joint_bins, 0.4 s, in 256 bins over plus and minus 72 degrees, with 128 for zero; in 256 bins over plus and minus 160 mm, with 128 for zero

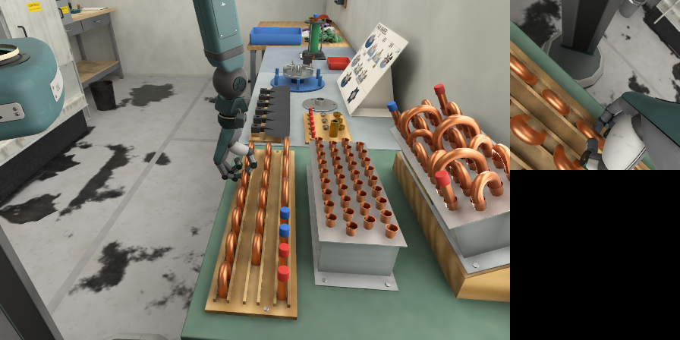R joints -9 60 110 10 -139, 487 30 22, 50 -33 -80, -67 43 -60, 2, tips 18 34 105, 19 57 107, 6 44 72. Torso joints 847. Base. Camera 194 -584 468, 39 75 -53, 89 -46 -1

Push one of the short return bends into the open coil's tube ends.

128 128 128 128 128 0 128 129 128 128 126 128 128 128 124 128 128 128 128
